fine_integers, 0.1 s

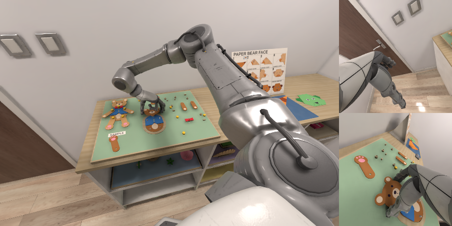R 614 -272 36, -1 1 -100, -43 -90 -1, 93, tips 10 -4 134, 26 106 136, 7 106 135, -11 44 68. L 564 369 334, 0 0 -100, -100 0 0, 104, tips 9 10 133, 25 -112 135, 6 -113 135, -11 -113 131. Base. Head -35 42. Camera 124 -47 500, 61 -43 -67, -57 -82 0
61357,-27234,3647,-30570,6866,163,9338,971,-360,13404,2571,10593,13564,691,10604,13535,-1067,4377,6815,56420,36923,33429,22201,-22182,-15,10370,877,990,13309,2491,-11246,13485,646,-11257,13531,-1138,-11325,13128,0,0,0,-6120,7331

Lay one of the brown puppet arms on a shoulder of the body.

61360,-27234,3644,-30571,6865,162,9444,971,-460,13404,2561,10526,13551,685,10631,13533,-1067,4377,7115,56418,36924,33430,22204,-22186,-25,10370,877,990,13309,2491,-11246,13485,646,-11257,13531,-1140,-11325,13129,-3,-5,1,-6113,7331
